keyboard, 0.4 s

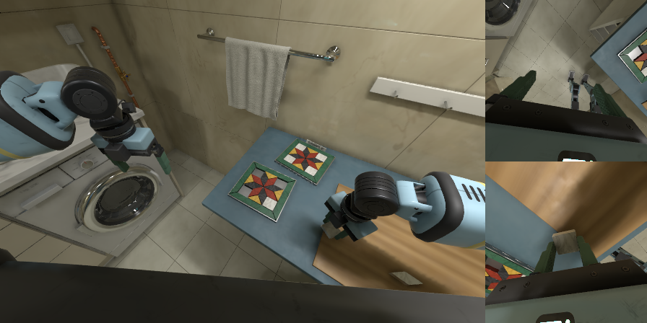R 278 506 176, 1 100 1, 36 0 -93, 42. L -264 341 278, 0 100 0, 100 0 -6, 110. Base. Camera 1352, 0 75 66, 100 0 0

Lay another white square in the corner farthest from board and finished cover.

R> a78 f1 w48 q11 x6
